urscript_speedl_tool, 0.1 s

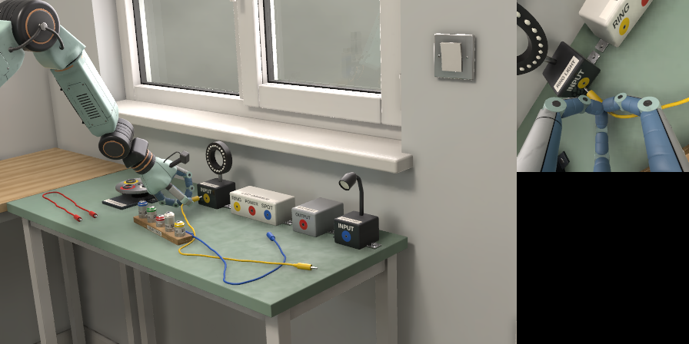R -206 571 1786, 57 75 33, -46 63 -63, 1, tips 0 -7 130, 9 3 133, -9 3 133. Base. Camera 601, -2 27 96, 100 6 0

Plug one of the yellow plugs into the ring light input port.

speedl(in_tool([-0.005, -0.002, 0.008, 0.00, 0.00, 0.00]), a=5)
rq_move(255)
set_thumb([0.000, 0.000, 0.000])
set_index([0.000, 0.000, 0.000])
set_middle([0.000, 0.000, 0.000])
set_base([0.000, 0.000, 0.00])
